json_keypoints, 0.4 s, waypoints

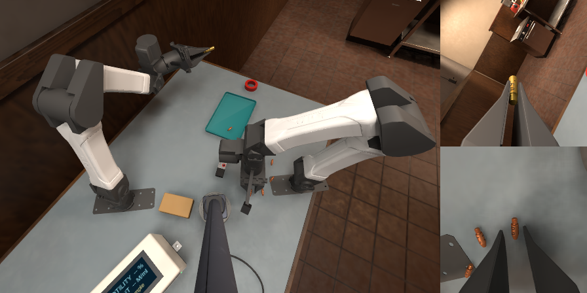R 47 -126 18, -8 -9 -99, 19 98 -11, 21. L 479 -19 235, 49 -87 0, -29 -17 -94, 9. Camera -96 -6 626, 47 -5 -88, -10 -99 0
{"right": {"points": [56.3, -115.3, 137.2, 42.6, -146.6, 20.3, 50.6, -106.1, 15.9]}, "left": {"points": [419.7, 85.7, 235.2, 474.6, -21.1, 221.8, 483.0, -16.3, 248.8]}}

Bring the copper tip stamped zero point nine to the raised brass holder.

{"right": {"points": [56.8, -115.1, 132.7, 42.9, -146.5, 15.9, 51.0, -106.1, 11.4]}, "left": {"points": [419.7, 85.7, 235.2, 475.8, -20.4, 225.9, 481.7, -17.0, 244.7]}}
